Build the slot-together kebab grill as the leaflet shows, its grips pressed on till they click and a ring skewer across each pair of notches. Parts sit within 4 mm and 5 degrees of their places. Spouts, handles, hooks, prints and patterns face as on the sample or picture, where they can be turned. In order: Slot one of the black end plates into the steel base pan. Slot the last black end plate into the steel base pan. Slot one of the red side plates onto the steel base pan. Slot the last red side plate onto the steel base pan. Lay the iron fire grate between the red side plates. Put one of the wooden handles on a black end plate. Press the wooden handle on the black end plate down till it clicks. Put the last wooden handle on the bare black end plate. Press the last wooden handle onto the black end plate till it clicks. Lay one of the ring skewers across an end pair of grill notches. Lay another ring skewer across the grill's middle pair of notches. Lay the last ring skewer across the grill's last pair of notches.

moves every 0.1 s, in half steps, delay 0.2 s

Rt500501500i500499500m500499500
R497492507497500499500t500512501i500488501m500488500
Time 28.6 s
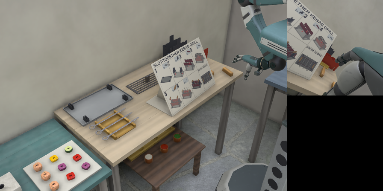C536 R630715606472588538457453577096t515488623i521606624m504606625e627618619

R493482516495502496500t500511501i500487501
R489466531490502492500t500515501i500487501m500488500
R482452547485502491500t500512500i500488500m500488500
R477436562480504487500t500513500i500489500m500488500
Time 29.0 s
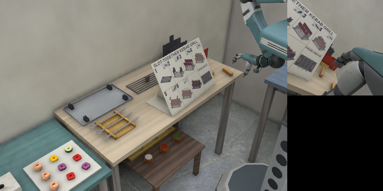C536 R628711609475590535457457579079t515500624i521592626m504595625e627610621

R473424574476504484500t500512500i500490500m500488500
R470414580473504484500t500512500i500489500m500488500
R469410583470504483500t500510500i500488500m500488500
R471410582470504483500t500509500i500488500m500488500
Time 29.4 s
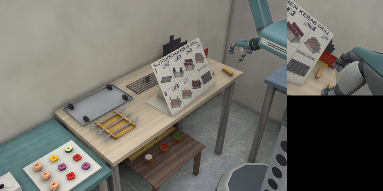C536 R623697623485597520455475586051t515514625i521579626m504580625e631571618

R470412580470504483500t500509500i500494500m500495500
R474422571473504486500t500503500i500495500m500495500
R479434560478504488500t500503500m500496500
R485452545483502492500i500497499m500498499
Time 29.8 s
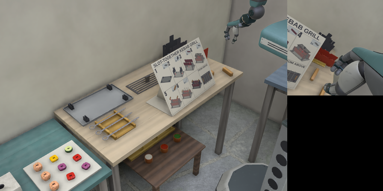C536 R617679639496600500456498590030t515524625i521569626m504570625e642540602

R490466532489502493500t501509498i500493498m500497499
R495482518493500497500t500503499i500497499
R498494508t500507498i500496499m500497499
Rt500497501i500503501m500501501
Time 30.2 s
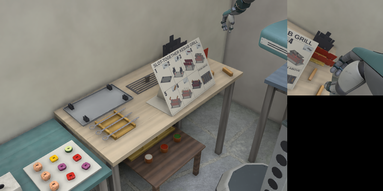C536 R615671646501600491458508590020t516530623i521563624m504566625e645534597

Rt500501500i500501500m500501500
Rt500497501i500504501m500501501
hold
R502500496
R508500486
R515500474
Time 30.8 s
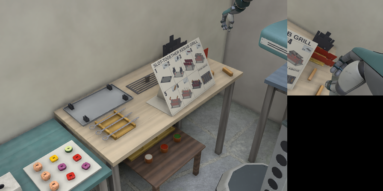C536 R615671646501600491458508590023t515528624i521566625m504566625e645534597

R522500463500500500500
R524500456
R520500461
R515500472
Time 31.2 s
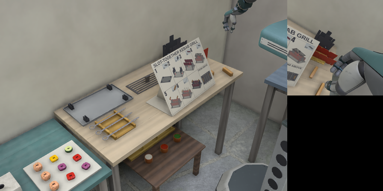C536 R618671640501600491458508590024t515528624i521566625m504566625e646532595

R509500485
hold
hold
hold
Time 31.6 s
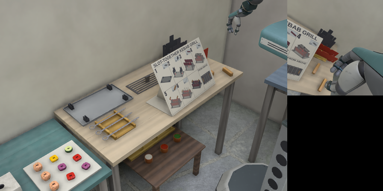C536 R621671635501600491458508590024t515528624i521566625m504566625e647531594

B500500502
B500500508
B500500516
B500500525
B500500533
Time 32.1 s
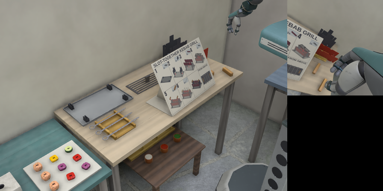C536 R620671634501600491456508590024t515528624i521566625m504566625e646531593

B500500541
R498500501 B500500548
B500500555
R499500498 B500500561
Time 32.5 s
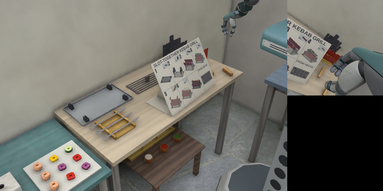C536 R608671627502600492446508584024t515528624i521566625m504566625e639531589

B500500566
B500500571
B500500575
B500500580
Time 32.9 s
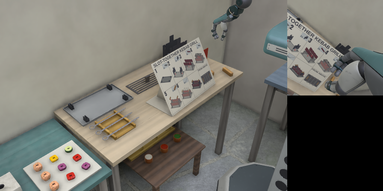C536 R594671614504600492433509574024t515528624i521566625m504566625e630531581

B500500582
B500500585
R500500498 B500500586
B500500587
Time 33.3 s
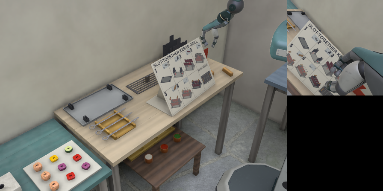C536 R578671592506600493418509556024t515528624i521566625m504566625e620531568

B500500586
B500500585
B500500583
B500500581
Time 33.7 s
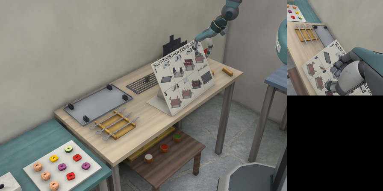C536 R567671565507600495406509534024t515528624i521566625m504566625e614531553

B500500578
B500500573
B500500567
R499500502 B500500562
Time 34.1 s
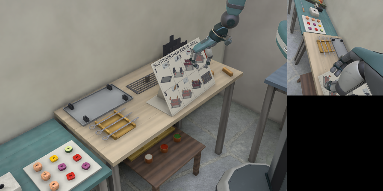C536 R563671539508600496401509511024t515528624i521566625m504566625e611531538

B500500556
B500500550
B500500542
B500500535
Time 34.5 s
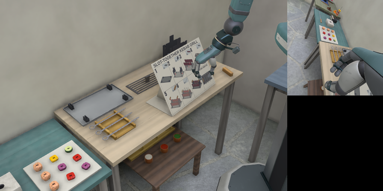C536 R564671519509600498401508494024t515528624i521566625m504566625e612532527

B500500527
B500500519
B500500510
R500500503 B502500503
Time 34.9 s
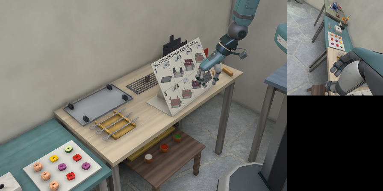C536 R566671508509600499402508484024t515528624i521566625m504566625e613532521

B510500500
B522500499
B534500499
R491502498 B545500500
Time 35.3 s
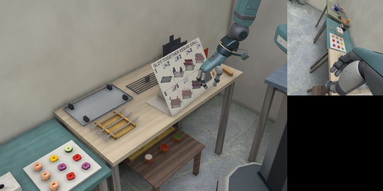C536 R565671506508600499402508483024t515528624i521566625m504566625e609532520

B554500500
B561500500
B565500500
B567500500
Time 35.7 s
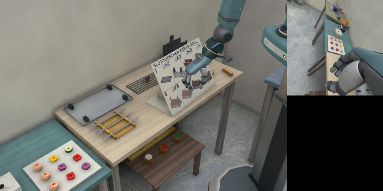C536 R545671501509600499402508483024t515528624i521566625m504566625e588531515

B568500500
B565500500
B559500500
B551500500
